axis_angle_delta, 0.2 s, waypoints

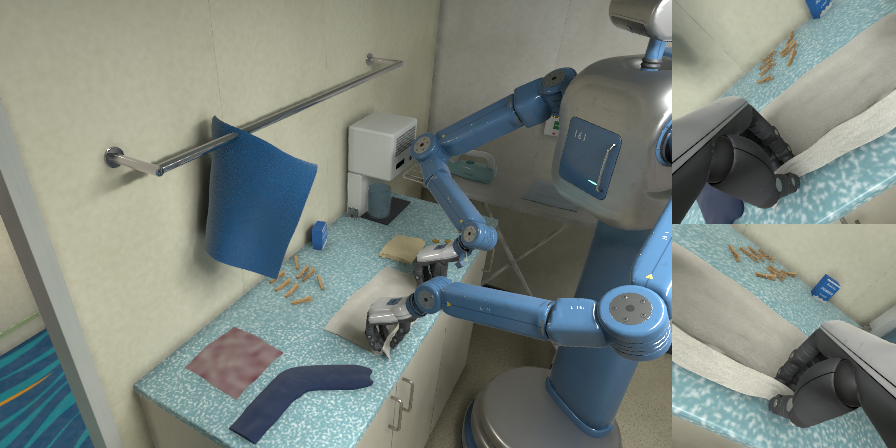R 504 -188 25, 3 -2 -100, 61 -80 3, 6, tips 21 50 178, 30 79 179, 6 77 179, -18 71 173, -40 73 155. L 727 -5 25, 3 -2 -100, -61 79 -3, 6, tips 22 -48 177, 30 -76 178, 5 -74 179, -17 -70 173, -39 -73 155. Camera 1192 947 1034, -26 -82 -51, -95 31 0

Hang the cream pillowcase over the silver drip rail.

right position: 0.0 -0.2 1.9; rotation: 0.48 0.87 -0.07 0.3; gripper: 0.0; thumb: 0.1 1.5 -0.4; index: 0.0 -0.9 -0.2; middle: 0.0 -0.3 -0.2; ring: 0.0 0.0 -0.1; little: 0.0 0.1 0.0
left position: 0.2 -0.1 2.0; rotation: -0.19 0.96 0.21 0.1; gripper: 0.0; thumb: 0.0 -0.9 -0.2; index: -0.1 0.5 -0.1; middle: 0.1 0.1 -0.1; ring: 0.0 0.0 0.0; little: 0.0 0.0 0.0
